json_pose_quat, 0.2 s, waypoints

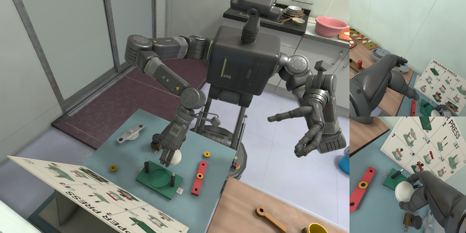R 573 -148 878, -3 -9 -100, 97 -23 -1, 64, tips 16 11 124, 23 92 127, 7 88 125, -10 42 56, -22 42 51. L 534 158 1094, 55 -73 -40, -82 -57 -9, 96, tips 15 12 123, 21 -106 124, 4 -106 125, -13 -107 122, -28 -104 102. Camera 998 -26 1515, -68 -20 -71, -34 94 6
{"right": {"position": [0.573, -0.148, 0.878], "rotation": [0.025, 0.782, 0.621, -0.038], "gripper": 0.064, "thumb": [0.016, 0.011, 0.124], "index": [0.023, 0.092, 0.127], "middle": [0.007, 0.088, 0.125], "ring": [-0.010, 0.042, 0.056], "little": [-0.022, 0.042, 0.051]}, "left": {"position": [0.534, 0.158, 1.094], "rotation": [0.221, 0.730, -0.409, 0.501], "gripper": 0.096, "thumb": [0.015, 0.012, 0.123], "index": [0.021, -0.106, 0.124], "middle": [0.004, -0.106, 0.125], "ring": [-0.013, -0.107, 0.122], "little": [-0.028, -0.104, 0.102]}}

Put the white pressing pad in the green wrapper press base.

{"right": {"position": [0.619, -0.165, 0.883], "rotation": [0.030, 0.722, 0.691, -0.031], "gripper": 0.049, "thumb": [0.015, 0.026, 0.123], "middle": [0.007, 0.074, 0.124], "ring": [-0.011, 0.041, 0.057]}, "left": {"position": [0.533, 0.158, 1.095], "rotation": [0.221, 0.729, -0.410, 0.501]}}
